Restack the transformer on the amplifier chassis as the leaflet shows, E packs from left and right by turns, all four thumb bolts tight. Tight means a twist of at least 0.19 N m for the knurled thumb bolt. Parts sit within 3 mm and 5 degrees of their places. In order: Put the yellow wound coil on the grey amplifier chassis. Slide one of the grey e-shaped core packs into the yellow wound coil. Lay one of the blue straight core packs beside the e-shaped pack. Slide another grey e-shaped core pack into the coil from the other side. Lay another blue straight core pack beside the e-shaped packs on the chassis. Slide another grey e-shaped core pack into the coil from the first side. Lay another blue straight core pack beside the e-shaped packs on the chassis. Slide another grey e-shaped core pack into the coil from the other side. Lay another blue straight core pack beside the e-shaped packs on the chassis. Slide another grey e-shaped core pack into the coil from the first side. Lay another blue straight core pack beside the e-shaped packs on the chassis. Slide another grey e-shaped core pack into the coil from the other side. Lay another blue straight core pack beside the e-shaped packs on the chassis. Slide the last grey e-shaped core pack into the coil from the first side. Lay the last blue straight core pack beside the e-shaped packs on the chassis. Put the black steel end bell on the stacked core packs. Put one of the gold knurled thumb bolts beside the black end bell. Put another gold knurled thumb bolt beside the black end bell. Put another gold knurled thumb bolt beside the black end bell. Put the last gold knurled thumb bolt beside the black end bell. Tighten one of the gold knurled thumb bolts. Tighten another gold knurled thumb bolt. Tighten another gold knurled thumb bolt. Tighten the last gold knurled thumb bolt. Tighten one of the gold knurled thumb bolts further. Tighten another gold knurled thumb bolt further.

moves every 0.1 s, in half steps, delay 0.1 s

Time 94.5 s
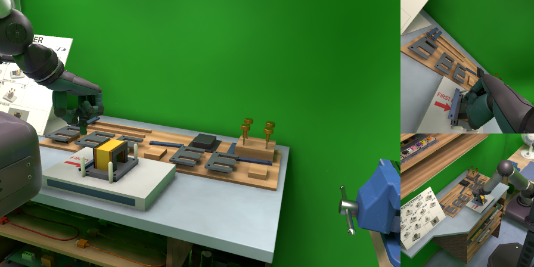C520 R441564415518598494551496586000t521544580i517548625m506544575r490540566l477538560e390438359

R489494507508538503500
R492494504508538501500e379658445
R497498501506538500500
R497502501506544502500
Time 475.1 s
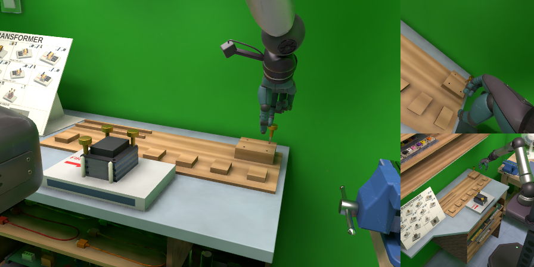C520 R542557432500600501529499596037t515520624i524572625m506572625r490540566l478539559e491448354

R553498625t499500500i500501500m500501500r500500501l501500500
R544510608t500499500
R531522572m500502501
R517530537503502499500
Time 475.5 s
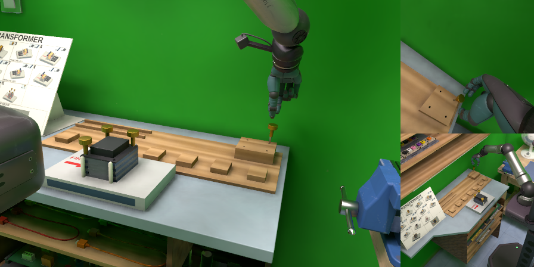C520 R551557454500600499530501595035t515522624i524572625m506572625r490540566l479539559e489463372

R507524511t500499500
R501512503
hold
R498500499500500500500
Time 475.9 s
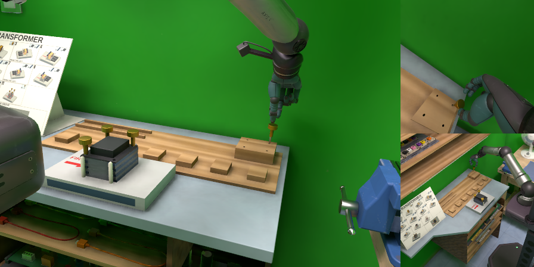C520 R553561457500600500531500595036t515521624i524572625m506573625r490540566l479539559e490471375

R499498497
hold
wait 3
R499514496
R500528494e502518507
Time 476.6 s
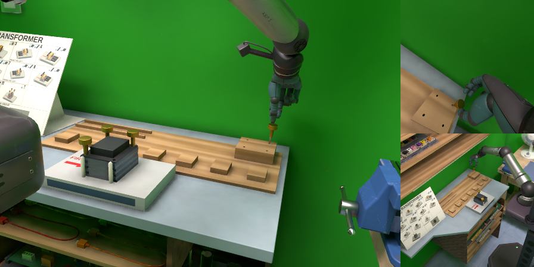C520 R553561457500600500531500595036t515521624i524572625m506573625r490540566l479539559e490471375

R500536494
R499530496
R499518497
R499506497
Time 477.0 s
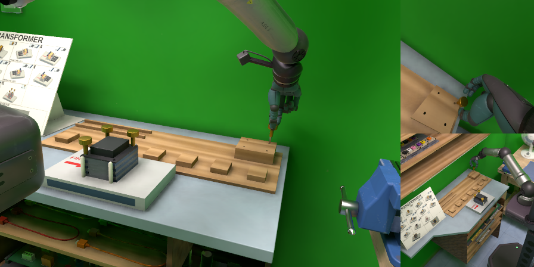C520 R553567457500600500531500595036t515521624i524572625m506573625r490540566l479539559e491474376

hold
hold
Rt500512500i500489500m500488500
hold
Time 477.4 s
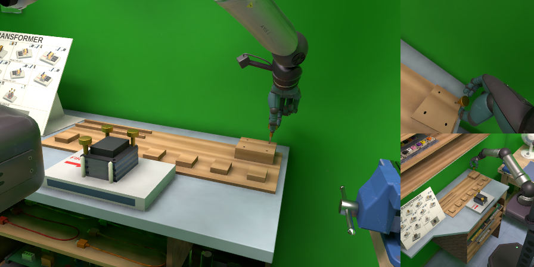C520 R553568457500600500531500595036t515521624i524572625m506572625r490540566l479539559e491474376

Rt500511500i500489500m500489499
Rt500504499i500499500m500498499r500500499
Rt501513496i499496498m500497497r500500497l500501498
Rt502521492i498492496m500493496l501500497
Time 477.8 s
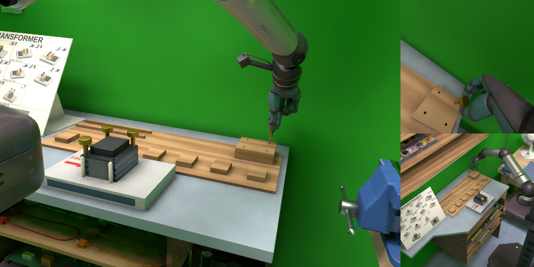C520 R553567457500600500531500595019t515529625i524564626m506563626r490540566l479539559e491474376

Rt502520492i498490496m500491496r500500497l501500497
Rt502520493i498487496m500489496r500500497l501500497
Rt502519494r500500497
Rr500500497l500500498
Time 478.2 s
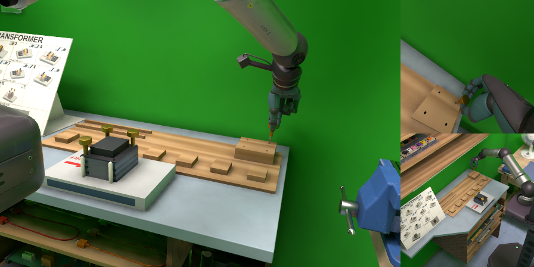C520 R553568457500600500531500595017t515532623i524565625m506562625r490540562l479539556e491474376

Rt502520493r500500497l500500498
hold
R499486497m499491497r500501497l500501498
R499468497
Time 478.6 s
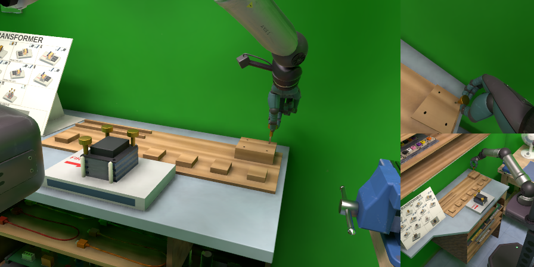C520 R553568457500600500531500595017t515531624i524564625m506562625r490540559l479539553e491474376

R492442493501494498500
R482422485501484498500
R458424463500460500500m500491496r499501499l500501499
R428448432500426500500
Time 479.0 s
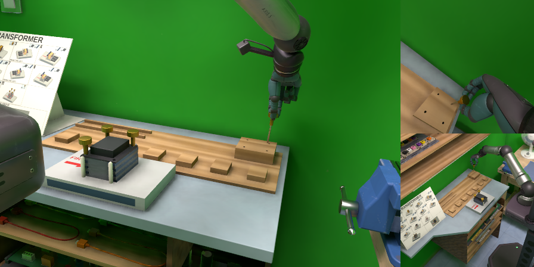C520 R552558455501600500525500597017t515531624i524564625m506562625r490541557l479540552e490468374

R403472411500398500500
R390482402500384500500r500502499l500501499
R386486400500380500500e515472448
R384486400500378500500
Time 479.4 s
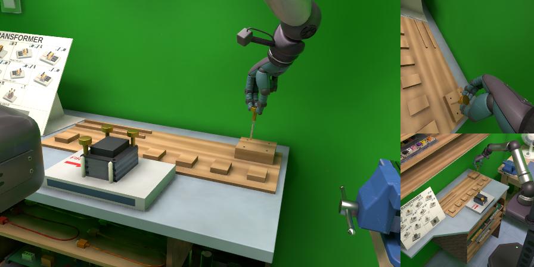C520 R535552440502600500466500594016t516531624i524564625m506562625r490542556l478542551e494458361

R385488402498378499500
R388488405498378499500
R390488412497378501500
R392488419497380501500
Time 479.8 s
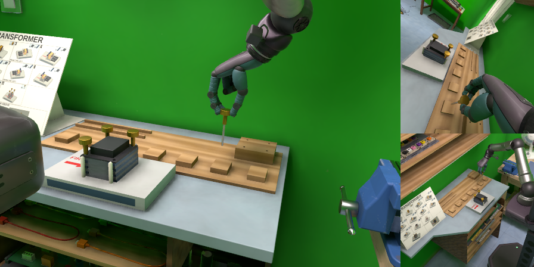C520 R515550424503600502411502546016t516531624i524564625m506562625r490543556l478542550e494452355

R395488429497380501500
R399488437497380501500
R403488444498378499500
R403488450498378499500
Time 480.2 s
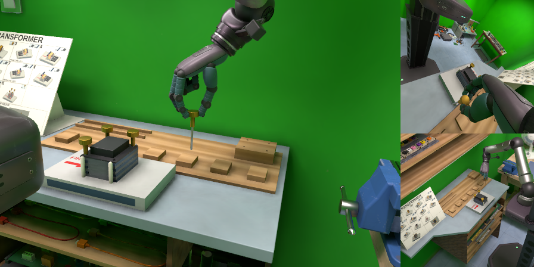C520 R497548411502600503403502474016t516531624i524564625m506562625r490543556l478542550e489447356

R403488455500380500500e441464525
R403488455497380501500e446464516
R409488457498386499500e473476499
R419490460498394499500e506494483
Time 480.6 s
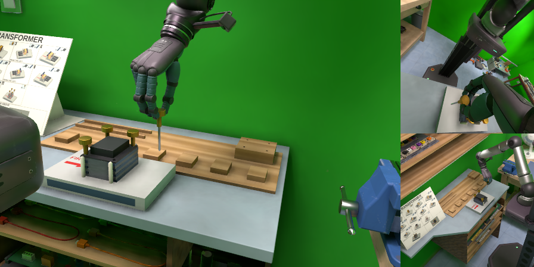C520 R480546403500600503447502416016t516531624i524564625m506562625r490543556l478542550e479441359

R439500469500416500500e528512484
R460516480500444500500e530524498
R478524490500470500500t501520493
hold
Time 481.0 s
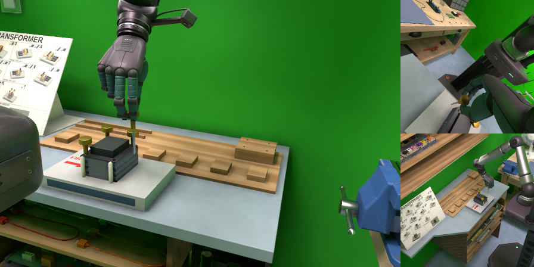C520 R469547399499600503492502400016t516531624i524564625m506562625r490543556l478542550e481441357

hold
hold
hold
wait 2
R501500498
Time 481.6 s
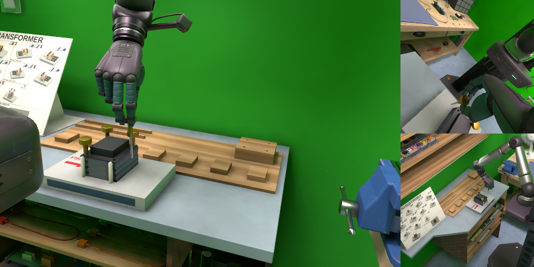C520 R469549398499600502495502400016t515531624i524564625m506562625r490543556l478542550e482442358

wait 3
R482498498501500503500
R465498499
R453500501503500505500
R456502500
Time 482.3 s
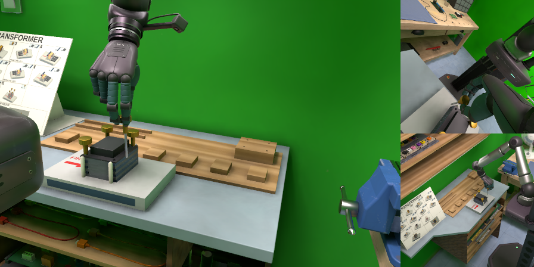C520 R465549399498600503495503400016t515531624i524564625m506562625r490543556l478542550e482442358

R473502499501500504500
R488502498
R496500499
hold
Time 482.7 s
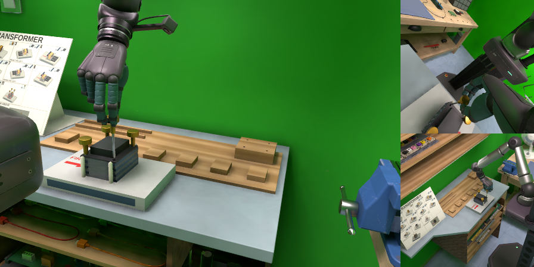C520 R460550399495600503495503400016t515531624i524564625m506562625r490543556l478542550e481443360

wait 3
R501500498
R501502498
R501504498
R501506498
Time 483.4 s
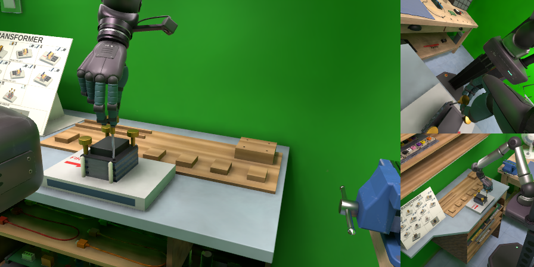C520 R460550399495600503495503400016t515531624i524564625m506562625r490543556l478542550e481443360

R501508498
R501508496
R499510496
R499510496
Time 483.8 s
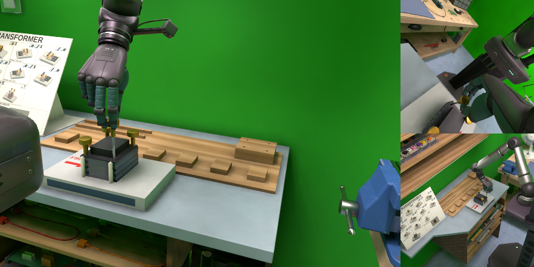C520 R460551399495600503495503400016t515531624i524564625m506562625r490543556l478542550e482444360

R499512497
R501512498
R501512498t500520493m500492496
R501512498
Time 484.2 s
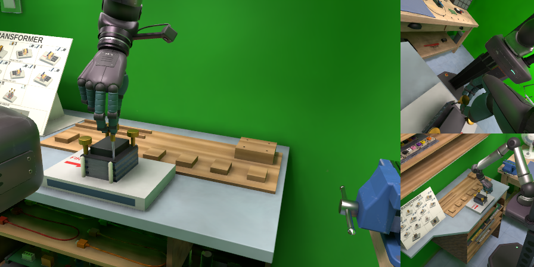C520 R460554399495600503495503400016t515531624i524564625m506562625r490543556l478542550e482445361

R499512497
R499512497
R499512497
R501512498
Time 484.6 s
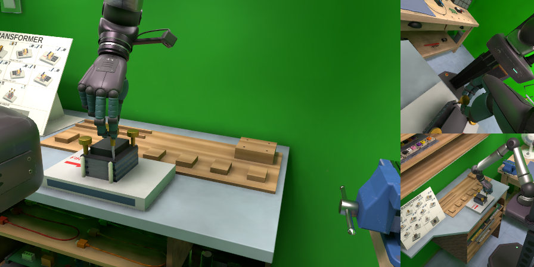C520 R460556399495600503495503400017t514532624i524564625m506562625r490543556l478542550e483446363

R501512498
R501512498
R501514498
R501514498
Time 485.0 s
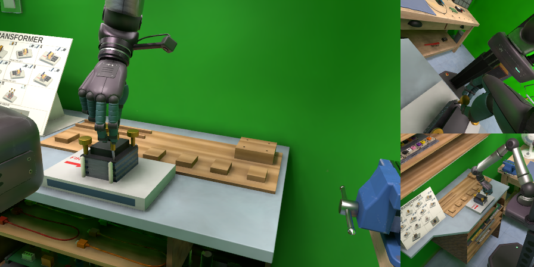C520 R460559399495600503495503400017t514532624i524564625m506562625r490543556l478542550e483448364

R501514498
R499512497t503520493
R499512497
R499512497
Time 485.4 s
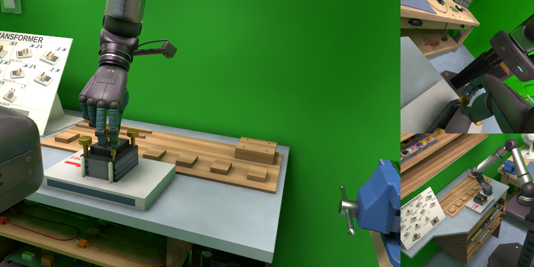C520 R460561399495600503495503400017t514532624i524564625m506562625r490543556l478542550e484449365

R501512498
R501512498
hold
hold
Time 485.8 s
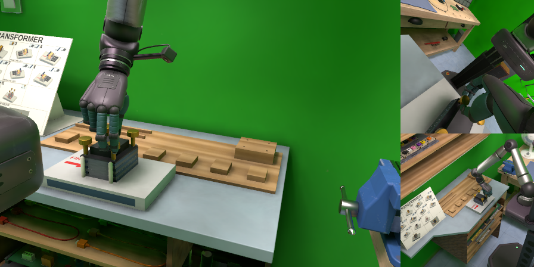C520 R460563399495600503495503400016t514531624i524563625m506561624r490543556l478542550e484451366

R499498497
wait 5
R499500496500528500500
R499500496500558500500
R499500496502592501500t503521493i498488496m500493498
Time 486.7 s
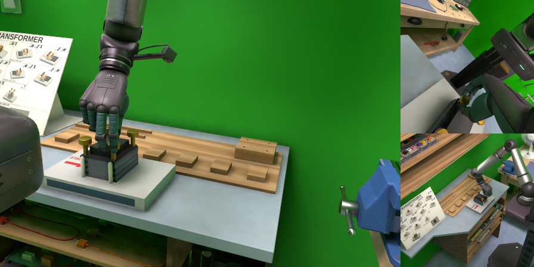C520 R460563399496600503491503400016t515531624i524563625m506561624r490543556l478542550e484451366

R499500496502614501500
R499500496502628501500
R501500496499634502500
R501500498499634502500
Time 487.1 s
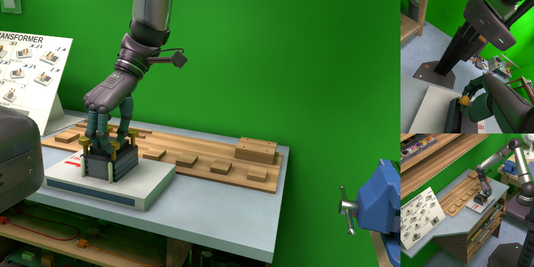C520 R460563399499600506433504425017t515530624i524563625m506561625r490543556l478542550e490449358

R501500498499634502500
R501500498502634501500
R501500498502636501500
R501500498502636501500
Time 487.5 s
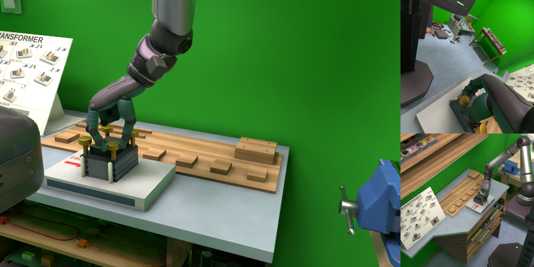C520 R461563399503600505400503498017t514531624i524563625m506561625r490543556l478542550e493444344

R501500498500634500500
R501500498500634500500
R501500498500632500500
R501500496502632501500t504522492e536530455
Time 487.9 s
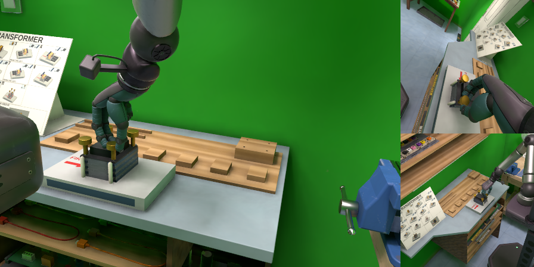C520 R461563399505600501432503573017t515530624i524563625m506561625r490543556l478542550e492439331

R501500496500632500500e548552482
R501500496500634500500
R499500496500634500500
R499500497501632498500e509550611
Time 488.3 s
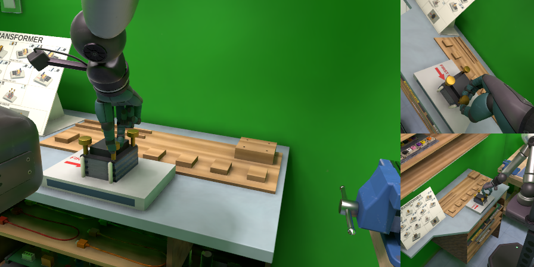C520 R461563399504600497507503600016t515531624i524563625m506561625r490543556l478542550e499446327

R499500497501632498500
R501500498499632497500e479546630
R501500498499632497500
R499500497498632499500
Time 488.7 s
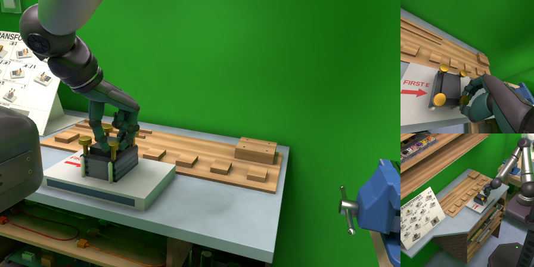C520 R461563398500600496578503563016t516531624i524564625m506561625r490543556l478542550e499454347

R499500497498634499500e480546580
R501500498498634499500
R501500498498634499500
R501500498500632500500e506540525
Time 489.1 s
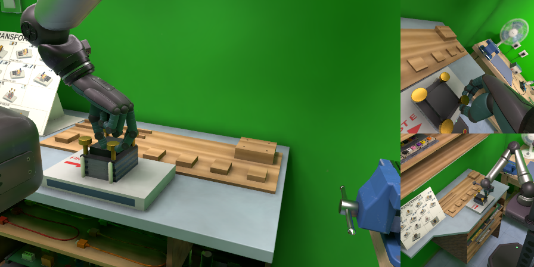C520 R460563398496600496599503485016t516531624i524564625m506561625r490543556l478542550e495461362

R501500498500632500500
R501500498499634502500
R501500498499634502500
R501500498502634501500e536524463
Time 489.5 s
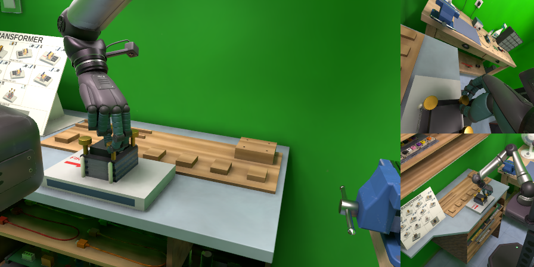C520 R460563399495600500557503418016t516531624i524563625m506561625r490543556l478542550e497467365

R501500496502630501500
R503500497502620501500
R503500499501602503500t501522492m500495498
R501500498501566503500
